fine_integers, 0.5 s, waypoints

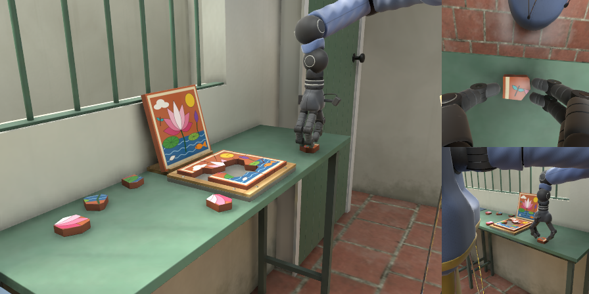R 360 -508 830, 1 0 -100, 62 78 1, 56, tips 0 -40 164, 15 39 166, -15 39 166. Base. Camera 753 712 1189, -7 -96 -28, -100 8 -2
35958,-50844,83030,10309,29586,78,5587,0,-3963,16411,1517,3893,16594,-1517,3857,16585,0,0,0

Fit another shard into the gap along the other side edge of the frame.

36016,-50762,81883,10286,29571,109,5597,0,-3971,16407,1517,3882,16603,-1517,3847,16594,3,0,3
